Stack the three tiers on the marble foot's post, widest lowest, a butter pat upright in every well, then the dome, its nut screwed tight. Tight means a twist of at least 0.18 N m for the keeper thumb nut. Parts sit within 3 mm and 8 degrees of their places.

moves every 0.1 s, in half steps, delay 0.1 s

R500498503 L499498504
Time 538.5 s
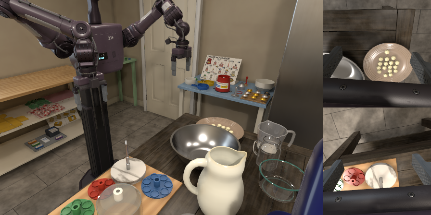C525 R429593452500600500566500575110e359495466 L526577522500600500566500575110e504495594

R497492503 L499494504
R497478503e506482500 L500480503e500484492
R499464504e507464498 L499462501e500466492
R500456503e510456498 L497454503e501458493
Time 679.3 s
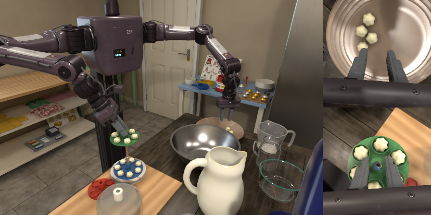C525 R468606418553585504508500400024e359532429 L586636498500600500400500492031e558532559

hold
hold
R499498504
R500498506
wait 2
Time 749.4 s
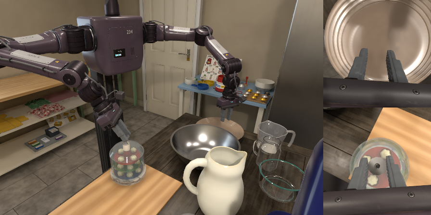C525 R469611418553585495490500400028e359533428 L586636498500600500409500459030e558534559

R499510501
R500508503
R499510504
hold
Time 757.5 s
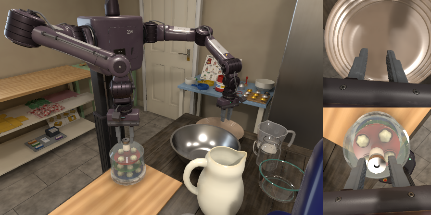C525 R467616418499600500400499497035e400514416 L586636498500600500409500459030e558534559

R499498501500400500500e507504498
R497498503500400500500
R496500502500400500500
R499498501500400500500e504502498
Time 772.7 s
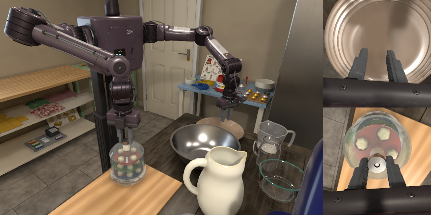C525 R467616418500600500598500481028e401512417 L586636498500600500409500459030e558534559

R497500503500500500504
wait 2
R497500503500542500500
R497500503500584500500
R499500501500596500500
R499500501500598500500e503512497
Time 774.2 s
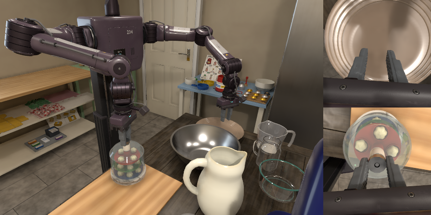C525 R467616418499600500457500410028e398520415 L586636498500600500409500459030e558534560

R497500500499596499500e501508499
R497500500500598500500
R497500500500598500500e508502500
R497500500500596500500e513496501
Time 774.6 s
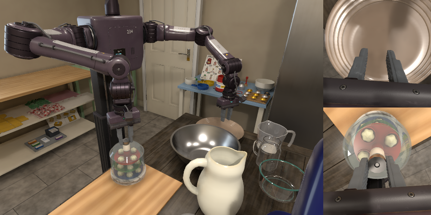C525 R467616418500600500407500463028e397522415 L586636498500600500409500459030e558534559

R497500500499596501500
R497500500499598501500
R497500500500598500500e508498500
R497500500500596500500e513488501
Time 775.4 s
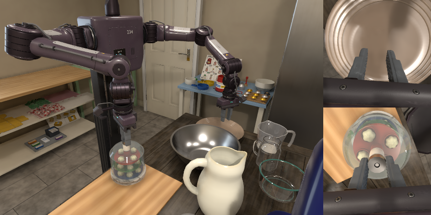C525 R467616418500600500457500590028e397523415 L586636498500600500409500459030e558534559

R496500502500586500500
R496500502500576500500
R496500502500568500500
R497500500500560500500e508494500
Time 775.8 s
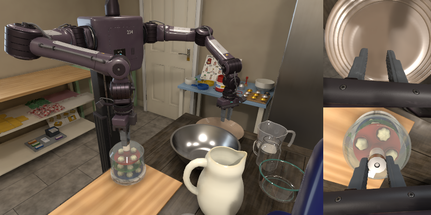C525 R467617418500600500522500598028e397523415 L586636498500600500409500459030e558534560

R499500501500554500500e516484501
R499500501500550500500
R497500500500544500500
R497500500500536500500
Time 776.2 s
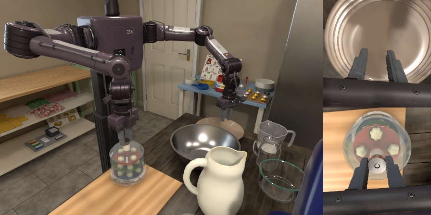C525 R467617418500600500561500579026e397522415 L586636498500600500409500459030e558534559

R497500500500522500500
R497500500500510500500
hold
hold
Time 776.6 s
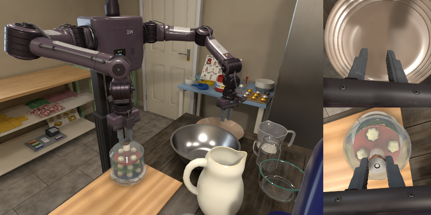C525 R467617418500600500573500568026e397523415 L586636498500600500409500459030e558534559

R499500499500514500500
R499500499500524500500
R499500499499528501500
R497500500499528501500e511498500
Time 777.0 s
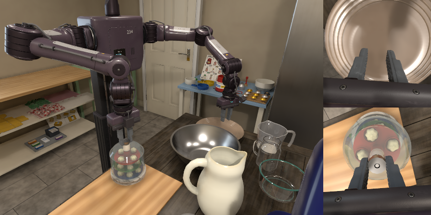C525 R467617418500600500579500562027e397523415 L586636498500600500409500459030e558534559

R497500500500518500500
hold
hold
R496498502499504499523
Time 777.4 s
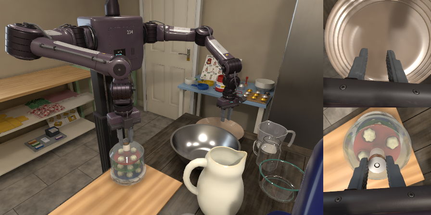C525 R467617418499600500586500552028e398523415 L586636498500600500409500459030e558534560

hold
R497498500500502500500
hold
hold
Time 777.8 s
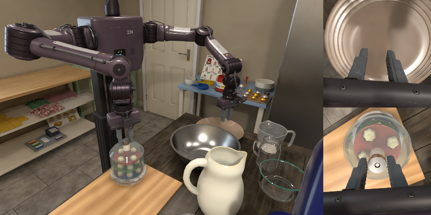C525 R467617418500600500586500551032e397523415 L586636498500600500409500459030e558534560

hold
R499488504
R499470504e501484501
R494448500500498500500e496466504
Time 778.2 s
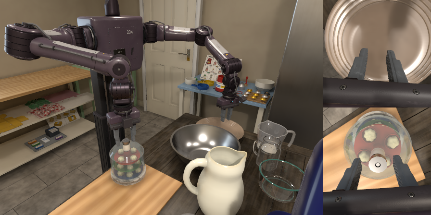C525 R467616418500600500586500550051e397522415 L586636498500600500409500459030e558534560

R486426500500492500500e490446510
R469428501500480500500e471450514
R442448498500466500500e447470516
R421468494500454500500e430484519
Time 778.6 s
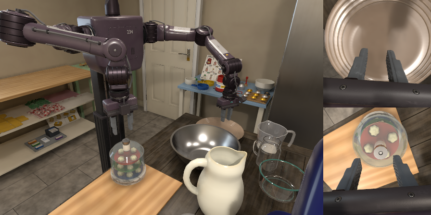C525 R464602418500600500582500557051e392513417 L586636498500600500409500459030e558534560

R409478492500446500500e420498524
R409482492501446501500
R418484494501450501500e430524525
R435488496500460500500e446508526
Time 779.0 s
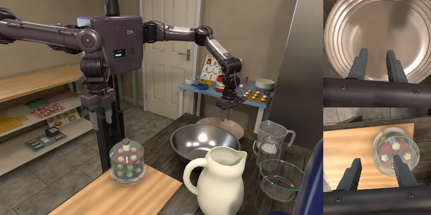C525 R447597416500600500559500581051e373513423 L586636498500600500409500459030e558534559

R455490499499472501500e468494519
R475494501499484501500e488490510
hold
R499498501
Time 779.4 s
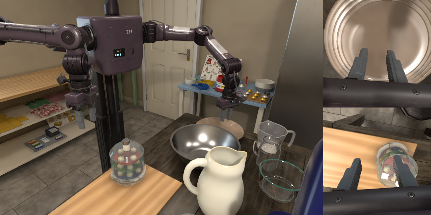C525 R435594415501600500534500594051e363515428 L586636498500600500409500459030e558534559

hold
hold
hold
hold
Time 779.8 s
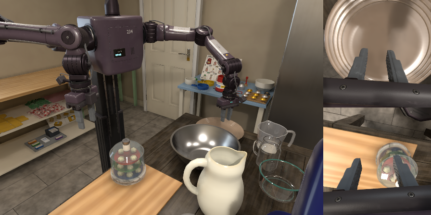C525 R435594415500600500533500594051e363515428 L586636498500600500409500459030e558534559

hold
hold
hold
hold
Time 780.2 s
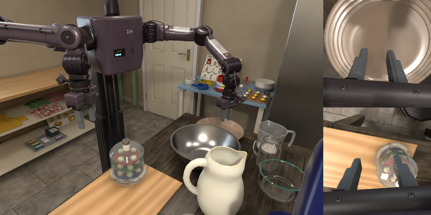C525 R434594415500600500534500594051e363515428 L586636498500600500409500459030e558534559

hold
hold
hold
hold
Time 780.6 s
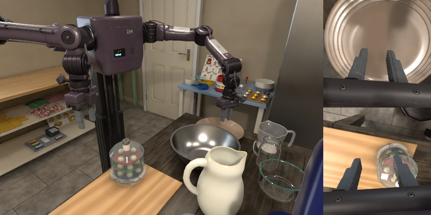C525 R434594415500600500534500594051e363515428 L586636498500600500409500459030e558534559

done
